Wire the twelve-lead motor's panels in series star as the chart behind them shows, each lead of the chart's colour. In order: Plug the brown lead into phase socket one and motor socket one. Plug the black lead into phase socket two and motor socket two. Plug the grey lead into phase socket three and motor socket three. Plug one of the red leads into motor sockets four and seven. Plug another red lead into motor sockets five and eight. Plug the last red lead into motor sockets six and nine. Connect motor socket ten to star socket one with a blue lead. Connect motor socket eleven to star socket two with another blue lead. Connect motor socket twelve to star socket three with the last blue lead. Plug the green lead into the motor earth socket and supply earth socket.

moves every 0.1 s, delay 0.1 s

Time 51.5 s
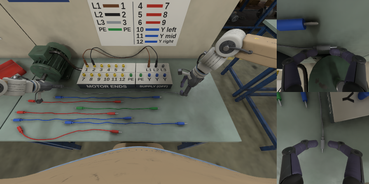C557 R562629336480598505526500597022t500480630i500519631e609545294 L378638351502581559400500503027t500524630i500480629e365547266 E500557

L516491495t500494498i500507498
L522492494t500494498i500509497e501495504
L526496493t500496499i500506498
L525500494t500497499i500505498
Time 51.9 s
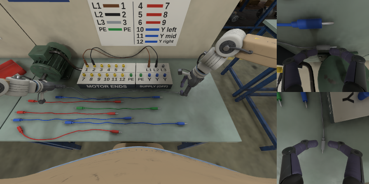C557 R562629336480598505526500597022t500480630i500519631e609545294 L386636349502581559400500503027t500523630i500480630e365545266 E500557

L519504495
L512505497t500498499i500503499
L506504498t500499500i500501500
Lt500501500i500499500
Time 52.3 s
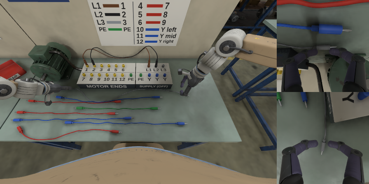C557 R562629336480598505526500597022t500480630i500519631e609545294 L391638348502581559400500503027t500524631i500481629e366547267 E500557

Lt500503500i500496501
Lt500505500i500494501
Lt500508501i500488502
Lt500507500i500487502
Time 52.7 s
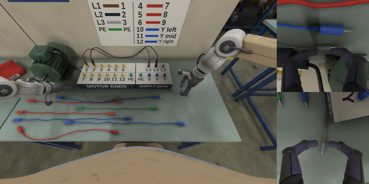C557 R562629336480598505526500597022t500480630i500519631e609545294 L391638348502581559400500503035t500529631i500477629e366547267 E500557

Lt500503500i500488502
Lt500500499i500497500
Li500502500
L501497499500499499500t500498500
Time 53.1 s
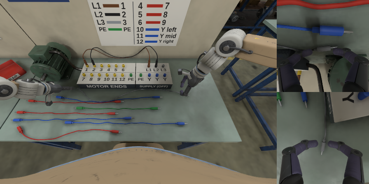C557 R562629336480598505526500597022t500480630i500519631e609545294 L391639348502581559400500503047t500532630i500468631e366547267 E500557

L502491498501497495500t500499500
L503484497502495491500t500499500
L503483496502492486500
L505485496500489481500t500493500i500506500
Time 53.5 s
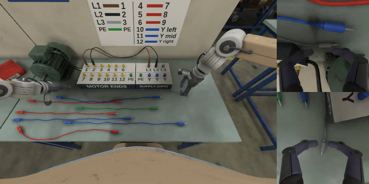C557 R562629336480598505526500597022t500480630i500519631e609545294 L392634347507580560401512496044t500530630i500470631e364545264 E500557

L505487497497487479500i500511500
L505490497494486479500i500505500
L505491498491485480500t500497500i500505500
L505492498489484482500i500503500
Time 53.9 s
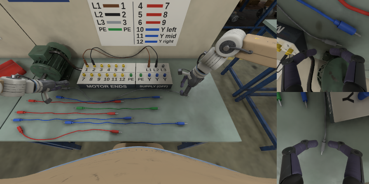C557 R562629336480598505526500597022t500480630i500519631e609545294 L394630346519580556412540474029t500524630i500478631e363544261 E500557

L504494499487484485500t500498500
L504495499485483486500t500497500
L504496500483483488500t500500499i500502499
L503496500483483490500t500498498i500506497
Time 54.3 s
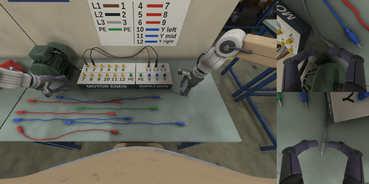C557 R562629336480598505526500597022t500480630i500519631e609545294 L396629346524587544431547445024t500521630i500481631e365543266 E500557

L502497500483482492500t500500499i500502499
L502497500482481493500t500497499i500504498
L502497501482481494500t500499501i500497501e519495532
L502498501482482496500
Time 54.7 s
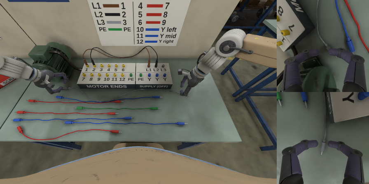C557 R562629336480598505526500597022t500480630i500519631e609545294 L396629346524593527454536419019t500519629i500484629e371542276 E500557

L502498501482481497500i500497502
L502499501483481498500
L501499501484481499500
L501499501484482500500
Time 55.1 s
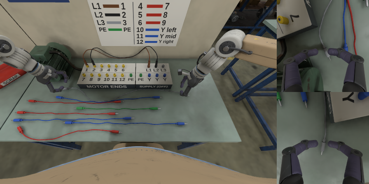C557 R562630336480598505526500597022t500480630i500519631e609545294 L396629346523597510480514403022t500520630i500481631e381542288 E500557

L501499500487485501500
L502499500491488501500
L501499498495493501500e520501514
hold
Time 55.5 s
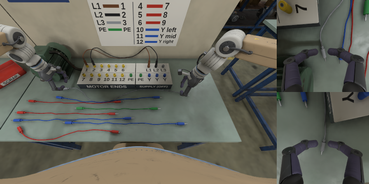C557 R561629336480598505526500597022t500480630i500519631e609545293 L396629346521598500497500400022t500520630i500481631e393542296 E500557

L500498497
L500498498500500500500
hold
hold
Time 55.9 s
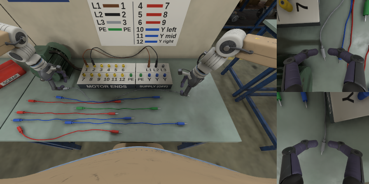C557 R562629336480598505526500597022t500480630i500519631e609544294 L396629347521598499498500400022t500520630i500481631e394542297 E500557

L502499496504503502500t500506500i500494500
L501498495509507504500t500511501i500489500
R500498498 L499496495514510507500
L499495496516513508500i500494500
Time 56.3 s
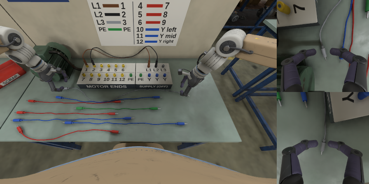C557 R562629336480598505526500597022t500480630i500519631e609544293 L396629346516598509489510401039t500529631i500473631e382541289 E500557

L499495497517515510500
L500495497517516511500
L500495497516518512500
L499495497514518513500
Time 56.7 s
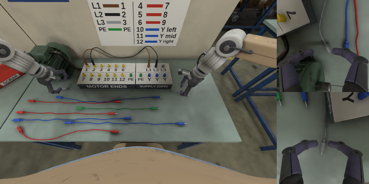C557 R562629336480598505526500597022t500480630i500519631e609544294 L395627346505595530463529412043t500531631i500471631e372541278 E500557

L497496497512519515500
L496496498509520515500
L496496499506521515500
L496496499503521515500e500494501
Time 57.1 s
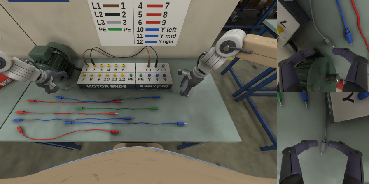C557 R562629336480598505526500597022t500480630i500519631e609545294 L393626346496590543434530431043t500531631i500471631e369541273 E500557

L496497500499522514500e503493506
L496498501496522513500
L496499501492522511500
L497499501489522508500
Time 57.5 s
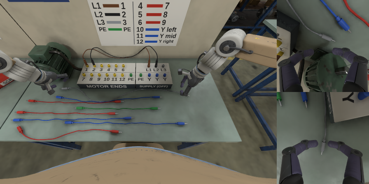C557 R562629336480598505526500597022t500480630i500519631e609544294 L391626347493591540411512456043t500531631i500471631e370538276 E500557

L499499501488521505500
L499499501487520504500
L500499500488516503500
L501498500491512501500
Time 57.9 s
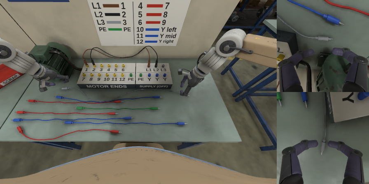C557 R562629336480598505526500597022t500480630i500519631e609544294 L390627347496597525402501481043t500531631i500471631e376536282 E500557

L501498499495506500500
hold
hold
hold
hold
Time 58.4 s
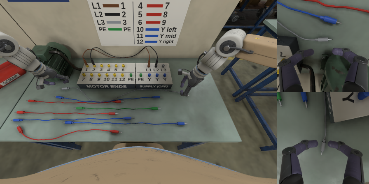C557 R562629336480598505526500597022t500480630i500519631e609544294 L390626347498598521401500486043t500531631i500471631e377536284 E500557

L500510499
L500521500
L500525500499500501500
L500521500t500493500i500505500
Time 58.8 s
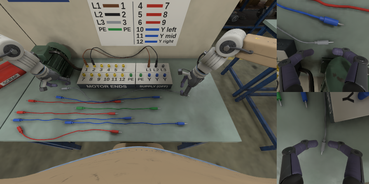C557 R562629336480598505526500597022t500480630i500519631e609544294 L390634347497598520401500486043t500531631i500471631e379540286 E500557

L500515499500500500500
L500509499t500494499i500505500
L501503499i500505500
Lt500498499i500505500
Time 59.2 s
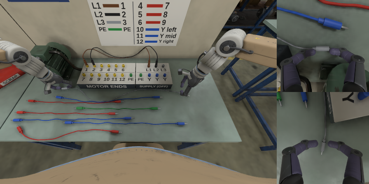C557 R562629336480598505526500597022t500480630i500519631e609544294 L390639348497598520401500486031t500523630i500476630e380543287 E500557

L500500498
Lt500502500i500500501
Lt500499499i500504499
L500499498t500499499
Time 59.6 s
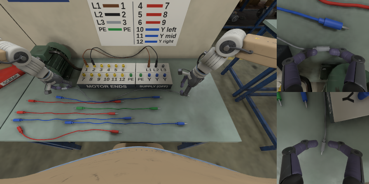C557 R562629336480598505526500597022t500480630i500519631e609544294 L390639348497598520401500486028t500524629i500479630e380543287 E500557

L501494495t500497499i500505499
L503490492
L504495492t500496499i500506498
L504503492i500505498
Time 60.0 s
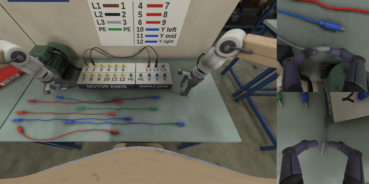C557 R562629336480598505526500597022t500480630i500519631e609544294 L391637345497598520401500486027t500523630i500480630e379542285 E500557

L502505494t500499499i500502499
L501502497t500501500i500499500
Lt500504500i500497500
Lt500506501i500494500
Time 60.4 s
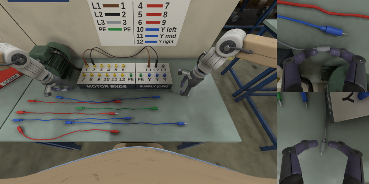C557 R562629336480598505526500597022t500480630i500519631e609544294 L391639344497598520401500486028t500525630i500480630e378543285 E500557

Lt500506501i500489501
Lt500504500i500489501
Lt500502501i500490501
Lt500504502i500496501
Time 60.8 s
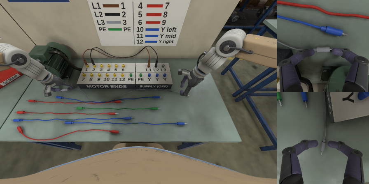C557 R562629336480598505526500597022t500480630i500519631e609544294 L391639344497598520401500486045t500530630i500469630e378543285 E500557

Lt500501501i500505499
L501498499501500500500t500497500i500514497
L501492498505499497500t500492498i500518494
L502486497509497493500i500513496
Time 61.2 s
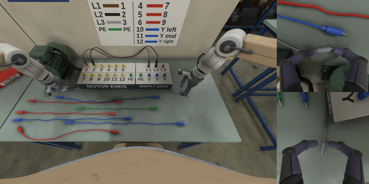C557 R561629336480598505526500597022t500480630i500519631e609544293 L391638344498597522401502486032t500528631i500479628e377542283 E500557

L504484496512495488500t500502500i500491503
L505486496513492484500t500497501i500497505
L505486497511489480500
L505488497507485479500t500494500
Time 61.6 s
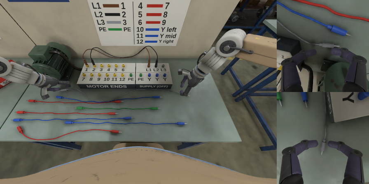C557 R562629336480598505526500597022t500480630i500519631e609544294 L393632344515591539406525477029t500524631i500479631e367542270 E500557

L505491498501483480500t500497499i500502499
L504493499496482482500t500495498i500506497
L504494500491480485500t500500499i500502499e503498506
L504495500489480487500t500498499i500505499e505497511
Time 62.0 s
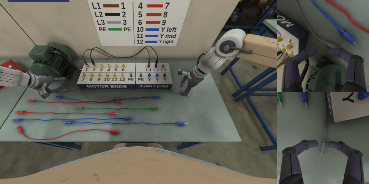C557 R562629336480598505526500597022t500480630i500519631e609545294 L395630344527587540425546452020t500519629i500483629e365543266 E500557

L503496500487479489500t500500501i500498502
L503497500486479492500
L503496501485479494500
L503497501485479495500
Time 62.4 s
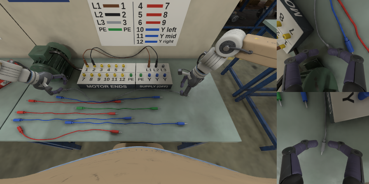C557 R562629336480598505526500597022t500480630i500519631e609545294 L396629344528591531450541424021t500519630i500482631e368542272 E500557

L502498501484478495500i500499500
L502499500484478497500
L502498501484478498500
L502498501485478499500
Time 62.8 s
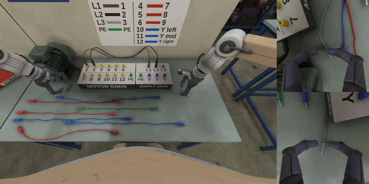C557 R562629336480598505526500597022t500480630i500519631e609545294 L397629344525595518479524405022t500520630i500481631e374542280 E500557

L502499501485479500500
L501499500486481500500
L501499500488483501500
L501499500491487501500
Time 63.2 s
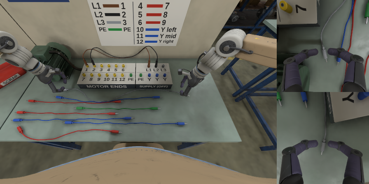C557 R562629336480598505526500597022t500480630i500519631e609545294 L397629345522597505508504400022t500519630i500481631e383542289 E500557

L501498500495493501500
hold
hold
hold
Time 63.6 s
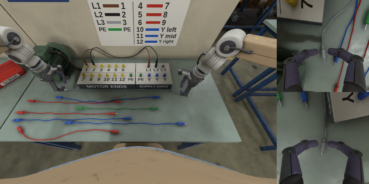C557 R562629336480598505526500597022t500480630i500519631e609544294 L397629345521598502514499401022t500519630i500481631e387542292 E500557

hold
hold
L501499497
L501499496
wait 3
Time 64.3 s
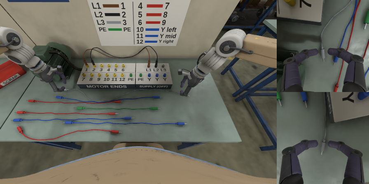C557 R562629336480598505526500597022t500480630i500519631e609545294 L396629345520598502514499401022t500519630i500481631e386543292 E500557

R503506500497505492500 L500506498499498507500
R506513501495509485500 L498514498498496514500
R505520502495510485500 L498520499498496515500
R504524500496508488500t500505500i500495500 L499522499498496513500t500495500i500505500
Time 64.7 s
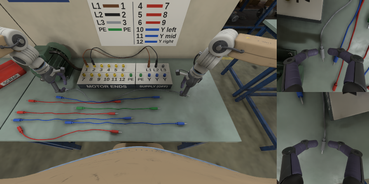C557 R563633337493600501534501594022t500480630i500519631e600546299 L395634345508600501517500401022t500519630i500481631e390545294 E500557

R503520499498505492500 L500518498499497508500
R501513499i500495500 L501512498t500495500i500505500
R501506498t500503500i500495500 L501505497500500501500t500497500i500505500
Ri500495500 Lt500497500i500505500
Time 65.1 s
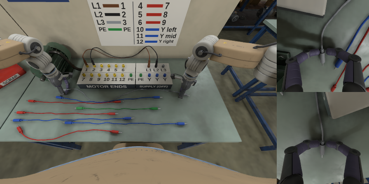C557 R564641337502600498540501592013t500485630i500515631e594549300 L395641344499600500521500402012t500514630i500486631e394548296 E500557

Rt500503500i500495500 Lt500497500i500505500
Rt500503500i500495500 Lt500497500i500505500
Rt500504500i500495500 Lt500501500i500501500
R500498499t500502498i500496497 L501498498t500496497i500508495
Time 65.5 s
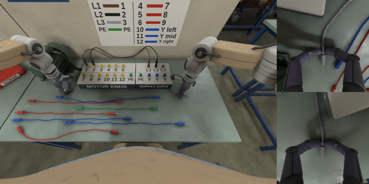C557 R564641337502600499540500592005t500488630i500510631e594549300 L395641344499600499520500402005t500512630i500490631e394548296 E500557

R500493499t500507495i500488492 L501493498t500490493i500516489
R500487499501500501500t500511491i500481485 L501486498501500498500t500487490i500520485
R501478498503500505500t500512491i500481486e516487497 L500477498502500494500t500486491i500520486
R502471498504500509500t500513492i500480487 L500471498502500490500
